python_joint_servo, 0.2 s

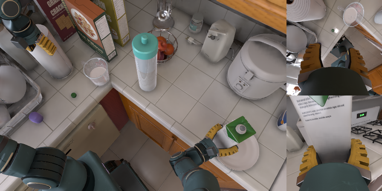R joints -16 45 -8 128 21 -85 -17, 612 -136 1110, 98 -20 0, -20 -98 0, 63. L joints -38 -28 -53 101 -41 91 21, 281 510 1293, 0 0 -100, 57 -82 0, 60. Torso joints 186. Camera 310 -79 1845, 22 34 -91, 77 -63 -5
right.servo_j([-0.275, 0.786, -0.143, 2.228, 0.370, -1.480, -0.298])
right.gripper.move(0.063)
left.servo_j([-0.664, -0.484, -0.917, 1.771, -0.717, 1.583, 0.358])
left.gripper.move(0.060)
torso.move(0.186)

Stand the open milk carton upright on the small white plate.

right.servo_j([-0.211, 0.791, -0.184, 2.119, 0.315, -1.383, -0.291])
right.gripper.move(0.053)
left.gripper.move(0.058)
